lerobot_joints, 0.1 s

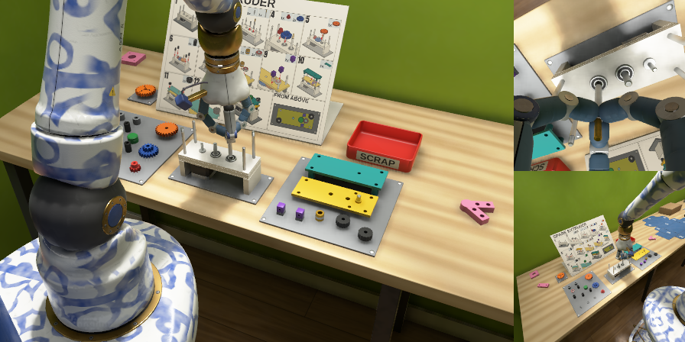R joints 6 17 0 118 -1 42 -34, 452 -42 110, 3 -1 -100, 88 48 2, 2, tips 0 -9 132, 7 4 132, -9 5 132. Torso joints 503. Base. Camera -343 -363 694, 75 25 -62, 31 -95 -1
{"j1.pos": 5.8, "j2.pos": 17.5, "j3.pos": 0.1, "j4.pos": 118.5, "j5.pos": -0.8, "j6.pos": 42.4, "j7.pos": -34.1, "grip.pos": 2, "thumb_x.pos": 0.0, "thumb_y.pos": -9.3, "thumb_z.pos": 131.9, "index_x.pos": 6.6, "index_y.pos": 4.2, "index_z.pos": 132.3, "middle_x.pos": -9.1, "middle_y.pos": 5.0, "middle_z.pos": 131.8, "t1.pos": 503.3, "forward.pos": 0.0, "left.pos": 0.0, "turn_left.pos": 0.0}

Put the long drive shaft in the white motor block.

{"j1.pos": 5.7, "j2.pos": 17.6, "j3.pos": 0.0, "j4.pos": 119.2, "j5.pos": -0.9, "j6.pos": 40.8, "j7.pos": -33.9, "grip.pos": 0, "thumb_x.pos": 0.0, "thumb_y.pos": 0.7, "thumb_z.pos": 124.9, "index_x.pos": -7.4, "index_y.pos": -3.9, "index_z.pos": 120.3, "middle_x.pos": 4.9, "middle_y.pos": -3.0, "middle_z.pos": 119.8, "t1.pos": 503.4, "forward.pos": 0.2, "left.pos": 0.0, "turn_left.pos": 0.0}
